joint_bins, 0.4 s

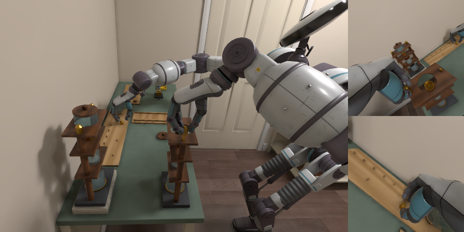R joints 110 43 -88 81 60 -53 39, 928 -242 48, 0 -1 -100, 99 13 0, 29, tips 21 33 153, 34 82 154, 9 83 154. L joints 121 71 -66 124 75 -85 47, 646 307 342, 1 0 -100, -100 7 -1, 9, tips 21 -41 153, 34 -70 155, 9 -71 154. Torso joints 382. Base. Camera 745 845 679, -10 -87 -49, -99 7 8

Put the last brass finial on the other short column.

124 127 126 126 125 133 130 45 128 131 128 128 125 128 128 125 128 124 129 127 130 125 132 129 0 128 128 128 128 128 128 128 128 128 129 128 128 128
